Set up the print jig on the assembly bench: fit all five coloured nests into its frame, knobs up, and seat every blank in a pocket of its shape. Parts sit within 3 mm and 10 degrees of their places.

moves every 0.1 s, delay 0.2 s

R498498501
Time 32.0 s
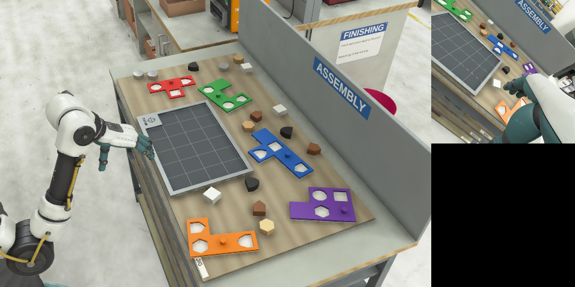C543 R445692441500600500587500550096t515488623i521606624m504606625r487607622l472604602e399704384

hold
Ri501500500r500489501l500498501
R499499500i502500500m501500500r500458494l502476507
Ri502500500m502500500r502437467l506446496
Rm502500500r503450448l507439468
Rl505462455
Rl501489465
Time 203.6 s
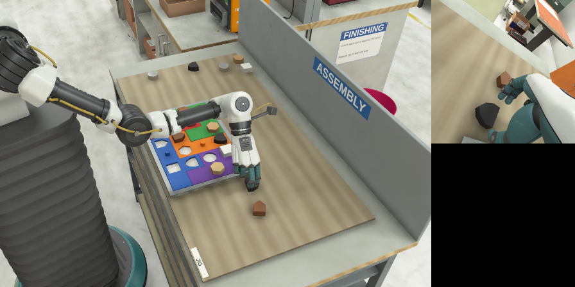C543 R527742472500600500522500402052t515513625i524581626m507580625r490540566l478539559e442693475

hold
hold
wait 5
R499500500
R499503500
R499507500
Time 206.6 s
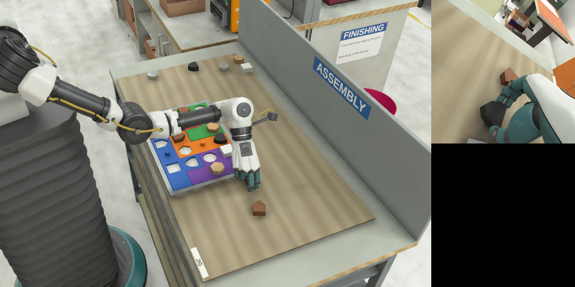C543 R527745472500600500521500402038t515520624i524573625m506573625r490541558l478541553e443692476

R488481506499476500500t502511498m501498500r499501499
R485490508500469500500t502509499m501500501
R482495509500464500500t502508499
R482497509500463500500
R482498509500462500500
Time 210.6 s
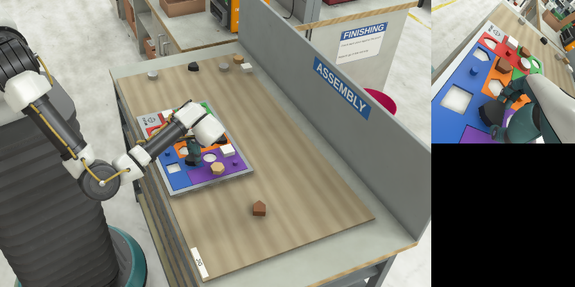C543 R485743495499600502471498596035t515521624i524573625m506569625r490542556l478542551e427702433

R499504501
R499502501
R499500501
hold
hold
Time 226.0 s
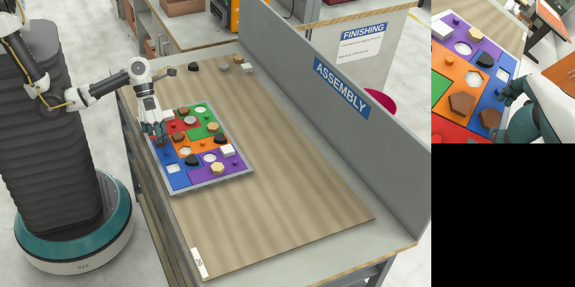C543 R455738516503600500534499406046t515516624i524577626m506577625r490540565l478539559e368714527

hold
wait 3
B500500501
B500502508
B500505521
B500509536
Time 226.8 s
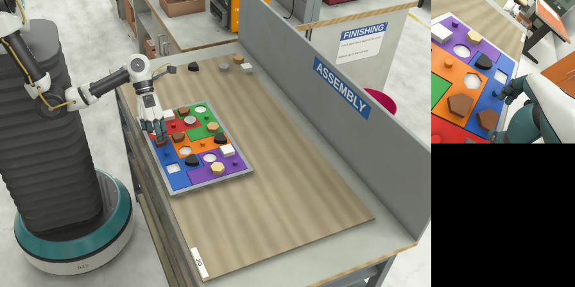C543 R455736516503600500534499406051t515514624i524579626m506580625r490540566l479539559e369713526

B500512549
B500515560
B500516568
B500517572
B500518574
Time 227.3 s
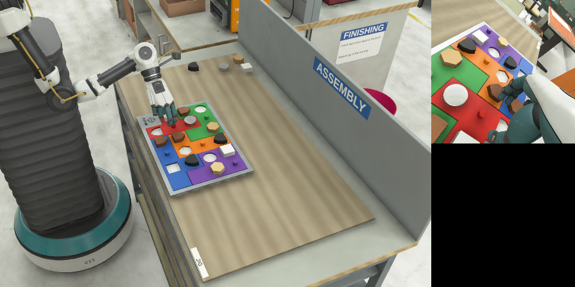C543 R461736540503600501547499412051t515514624i524580626m506580625r490540566l479539559e375713538

B500518572
B500516566
B500514557
B500511547
B500508534
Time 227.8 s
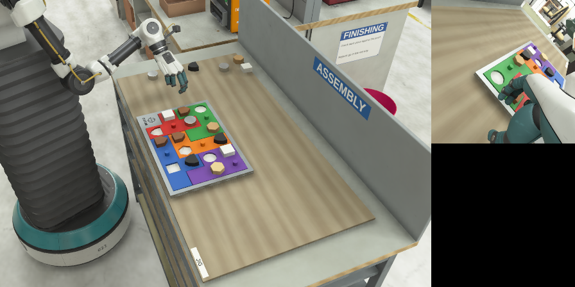C543 R464736585502600501569499427051t515514624i524580626m506580625r490540566l479539559e382713561

B500504518
hold
hold
hold
hold
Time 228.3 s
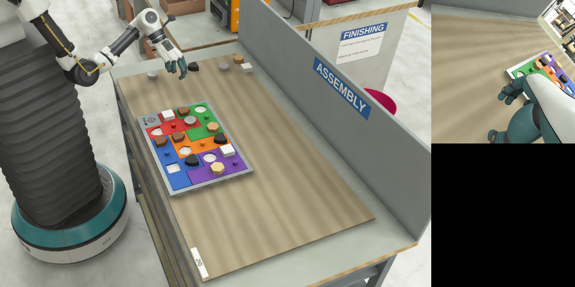C543 R462736603502600501576499435051t515514624i524580626m506580625r490540566l479539559e383713570

hold
hold
hold
hold
hold
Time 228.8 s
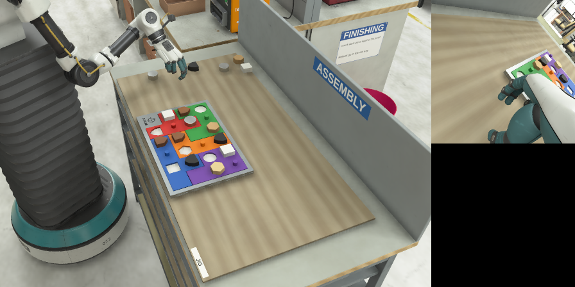C543 R462736603502600502576499435051t515514624i524580626m506580625r490540566l479539559e383713570

R504498504500497500500
R510498509500492500500
R522498517500484500500
R533499524499477500500
R544498531499470499500
R551498536499466499500
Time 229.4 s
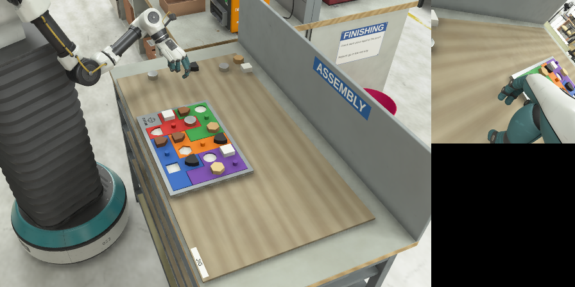C543 R467736606502600502582500443051t515514624i524580626m506580625r490540566l479539559e385712571

R553498538499464500500
R553498538500464500500
R549500536500466500500
R544502532500469499500
R537506527500474499500
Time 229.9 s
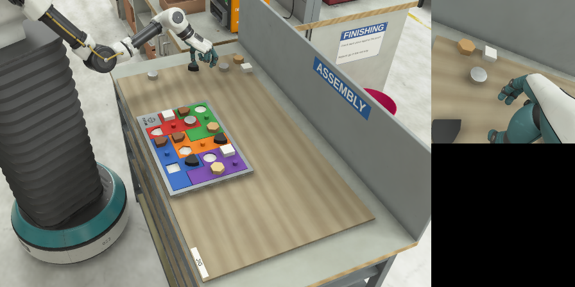C543 R491736623500600500600500496051t515514624i524580626m506580625r490540566l479539559e400703581

R530511521500479499500
R518512513500486499500
R508509506
R501504502501498499500
hold
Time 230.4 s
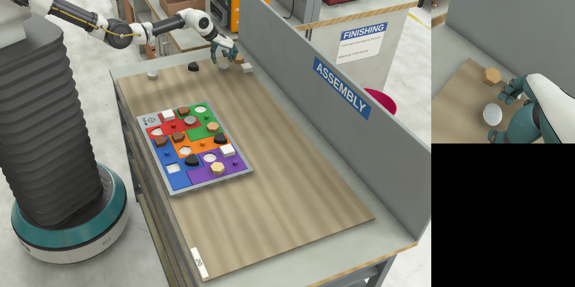C543 R509741635499600499593501537051t515514624i524580626m506580625r490540566l479539559e413688594

hold
R498498499500500500500
hold
hold
R499500500
R499503500
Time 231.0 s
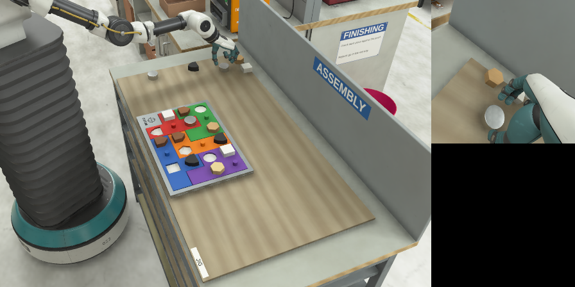C543 R509743636500600500592500539051t515514624i524580626m506580625r490540566l479539559e413687595

R499507500
R498509500t500506500i500495500m500495500
R498508500
R498505500i500494500m500495500
Rt500504500i500494500m500495500
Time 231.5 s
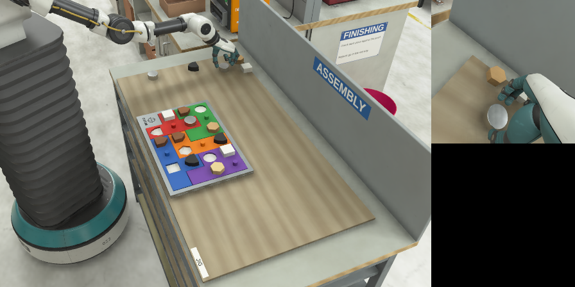C543 R510746636500600500592500538046t515516624i524577626m506577625r490540566l479539559e414685596

Rt500504500i500494500m500495500
Rt500499500i500499500m500495500
Rt500502499i500498499m500499499
Rt501508499i499496499m500498499r500500499l500500499
Rt501515498i499493499m500497499r500500497l500500497
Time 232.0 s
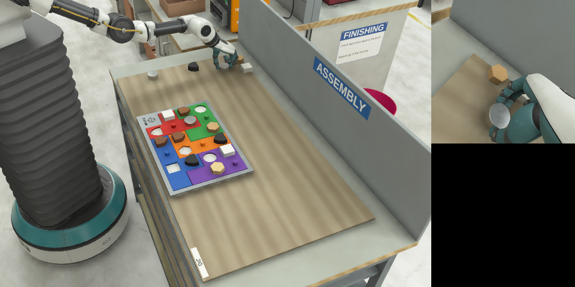C543 R510748636500600500592500538038t515518625i524572626m506571626r490540566l479539559e414685597

Rt501515498i499493499m500495499
Rt501514497i499491498m500493498r500500497
Ri499490498r500500497l501501498
Rl501501498
Rr500500497l501501498
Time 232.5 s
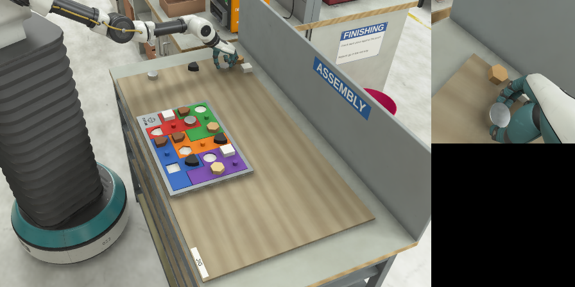C543 R510748636500600500592500538036t515521624i524571626m506571625r490540562l479539556e414685597

Ri499492498l500500498
Rt501515497r500501497l500500498
R497497499
Rr500501498l500501498
hold
R498498499
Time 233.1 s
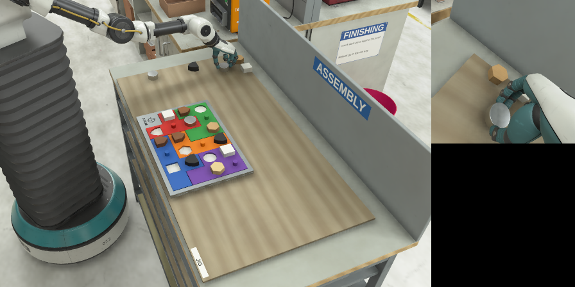C543 R510747636500600500592500538035t515520624i524571625m506571625r490541558l479540553e414685597

Rr500501499l500501499
hold
R498494500
R498490499r499502499
R498481498
R497473496500501500500
R495470487500506500500
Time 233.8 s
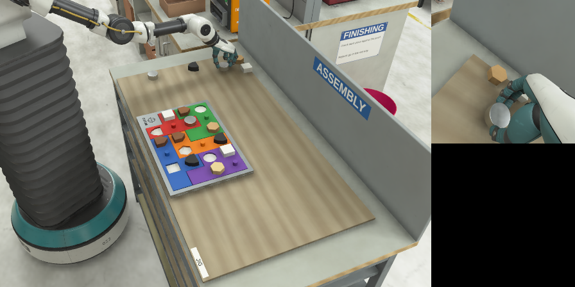C543 R510746636500600500592500538035t515520624i524571625m506571625r490542556l478542551e414686596

R490475475500512500500
R486483459500519500500
R482491445500525500500
R479497436500530500500
R478498433500532500500
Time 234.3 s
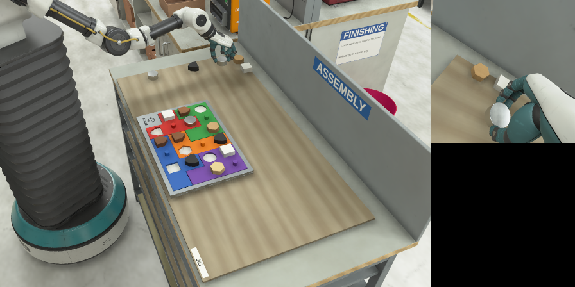C543 R507735626500600500597500524035t515520624i524571625m506571625r490543556l478542551e410693585

R478498432500532500500
R479498432500532501500
R478499431500532501500
R479498432500532501500
R480500438499529501500
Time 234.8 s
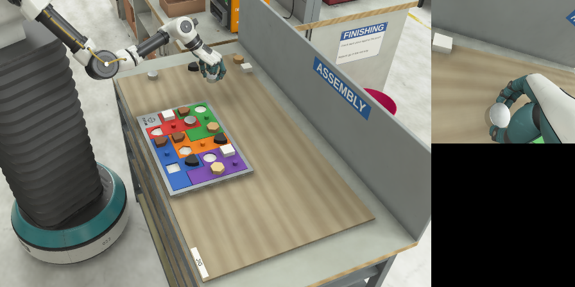C543 R497735594501600501596500472035t515520624i524571625m506571625r490543556l478542551e404700558

R484503448499525501500
R488509462499519500500
R493514478500511500500
R496515490500505501500
R498511497
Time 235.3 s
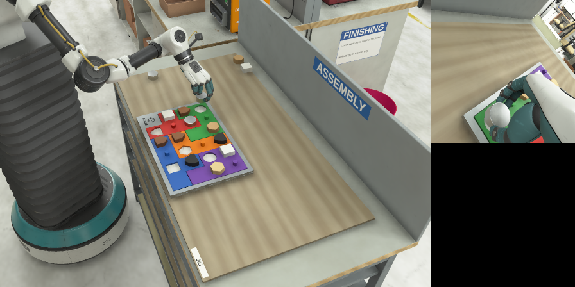C543 R488737566501600500574500432035t515520624i524571625m506571625r490543556l478542551e402692535

R499505500
hold
hold
hold
hold
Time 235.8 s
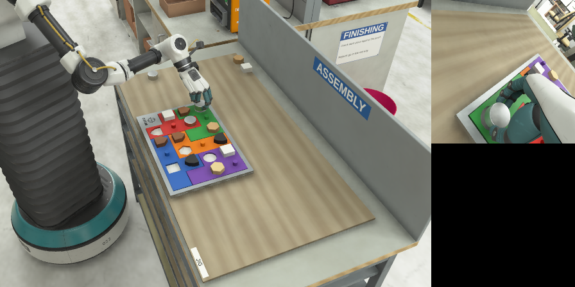C543 R487742563500600501571501429035t515520624i524571625m506571625r490543556l478542551e401693535

R499499501
R500499502
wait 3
R499499501
R499500501501500499500
R499500502
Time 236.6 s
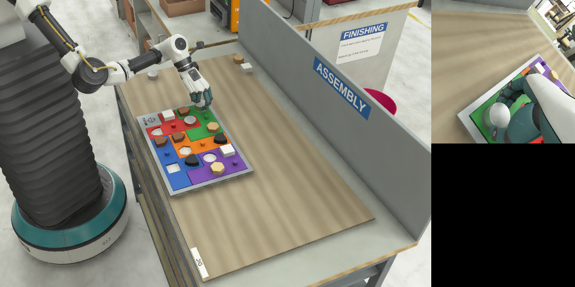C543 R487742563500600500571501429035t515520624i524571625m506571625r490543556l478542551e401694536

R498500501502500499500
R499500501
R499500501
R499502501
R499504501
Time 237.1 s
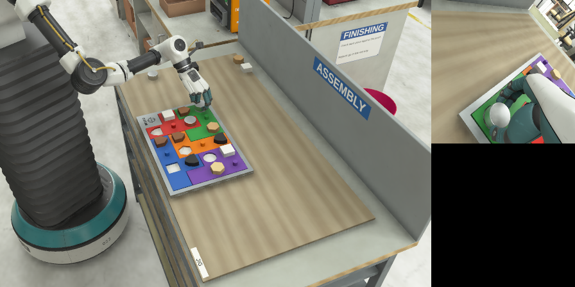C543 R487743563501600503571501429035t515520624i524571625m506571625r490543556l478542551e400693535

R499504501
R499502501
hold
hold
hold
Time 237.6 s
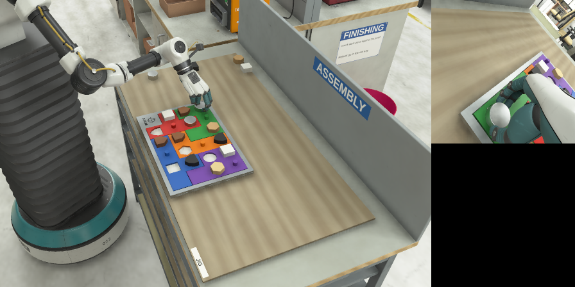C543 R487745564501600503571501429035t515520624i524571625m506571625r490543556l478542551e400695536

Rt500507499i499496499m500497499
Rt500499500i500499500m500499500
Rt500498500i500502500m500502500
Rt500496500i500504500m500504500
Rt500497500i500505500m500505500
Ri500505500r500499501l500500501
Rt500499500i500503500m500502500r500498504l501498503
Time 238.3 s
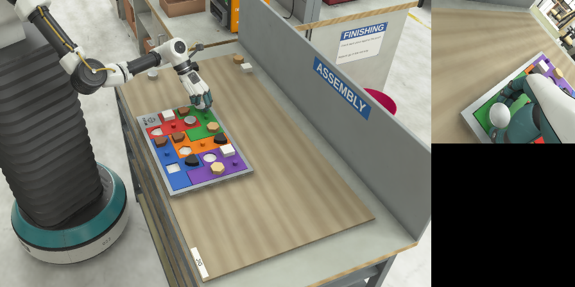C543 R487745564501600503571501429042t515517624i524574625m506574625r490543556l478542551e400695536

Rt500501500m500501500l501497504
R499497501r500499506l500499503
R499493501l500499502
R499486503l500500502
R498479507r500500502
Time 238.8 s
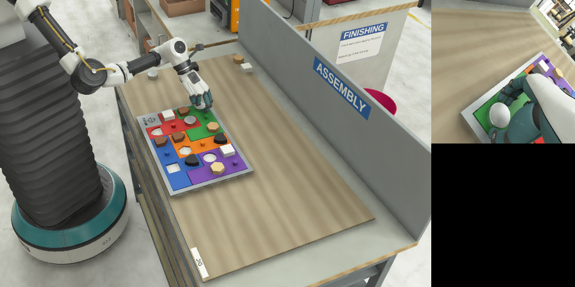C543 R487745564501600503571501429046t515516624i524578625m506577625r490541561l478540555e400695536

R497477518499498500500t500498500i500502500m500503500r500500502l501500502
R495482532499496500500r500500502
R493490547499494500500t500498500m500502500r500500502l500500502
R491496560500493500500l500500502
R490498568500492500500r500499501
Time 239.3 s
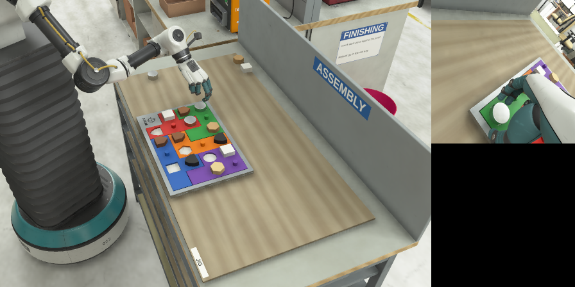C543 R486737572501600502573501432049t515515624i524579625m506580625r490541565l479540558e401695539

R490499570499491500500
R490499570499491500500
R490499570499491500500
R490500568500492500500
R489502566500492500500
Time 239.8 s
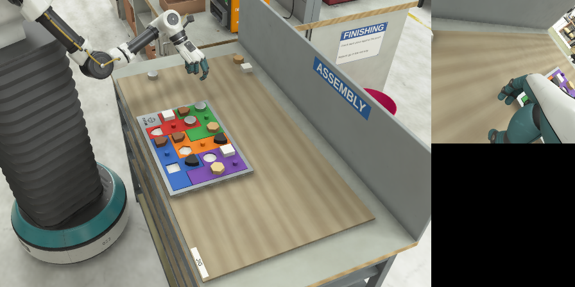C543 R482736606500600501582500443050t515515624i524579625m506580625r490540566l478539559e396706572

R490506558500493500500
R492511545500494500500
R495513529500496500500
R497510515
R498505505
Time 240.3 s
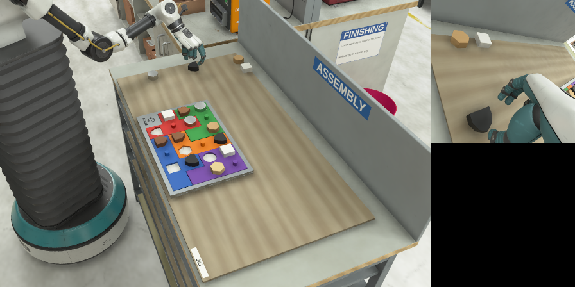C543 R478740634499600500588500453050t515515624i524579625m506580625r490540566l478539559e391704598

R499501500
hold
hold
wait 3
R498498499
hold
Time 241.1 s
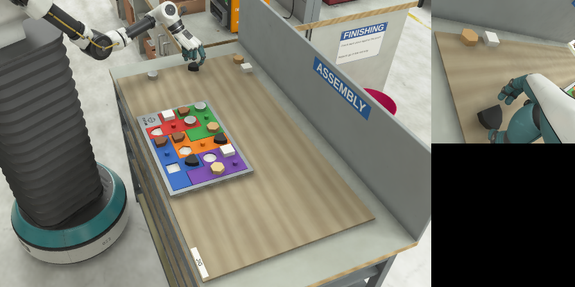C543 R477743636499600500589501454050t515515624i524579625m506580625r490540566l478539559e390703600

hold
hold
R499500500
R499503500
R499507500
R499509500t500505500i500495500m500495500
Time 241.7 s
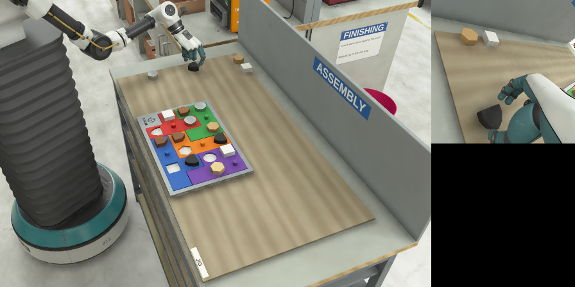C543 R477743636499600500589501454050t515515624i524579625m506580625r490540566l478539559e390704600

R498508500
R498506500t500505500i500495500m500495500
R498502500500499499500t500504500i500494500m500495500
R499500500t500504500i500494500m500495500
Rt500499500i499499500m501500500
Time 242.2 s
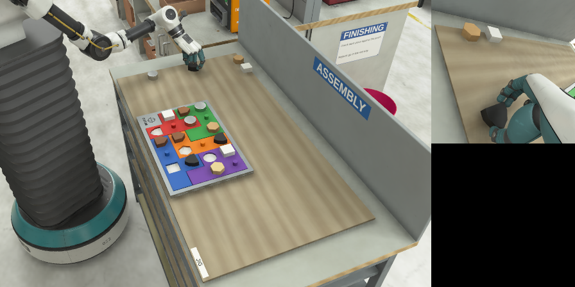C543 R477747636500600500589500454040t515519624i524574626m506574625r490540566l478539559e390704600

Rt501505499i499499499m500499499r500500499
Rt501511498i499496499m500497499r500500497l501500498
Rt501514497i499494498m500494498
Ri499494499r500500497l501501497
Rt501513498i499493499m500493499r500500497
Rr500500497l501500498
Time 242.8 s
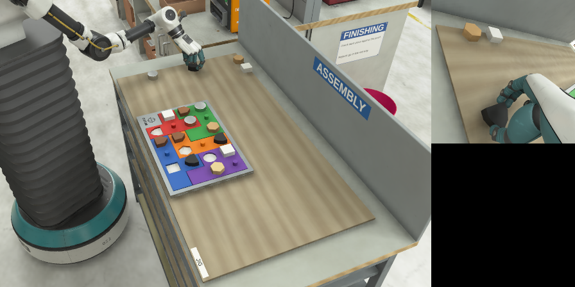C543 R477748636500600500589500455036t515521624i524572625m506573625r490540564l479540557e390704600

Rr500500497l500500498
Rm500493498l500500498
R498497500r500501497l500500498
R498494500
R498488500m500494498r500501498l500501498
